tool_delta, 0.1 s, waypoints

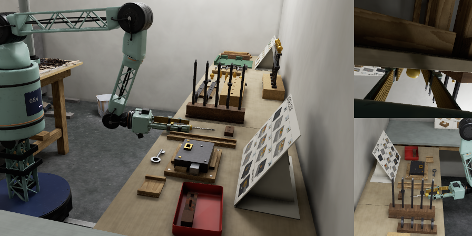R 58 581 1434, 100 7 -2, 2 0 100, 60. Base. Camera 1362, 1 35 93, 100 -4 0

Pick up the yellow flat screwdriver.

R500501500500501500460 B500500500
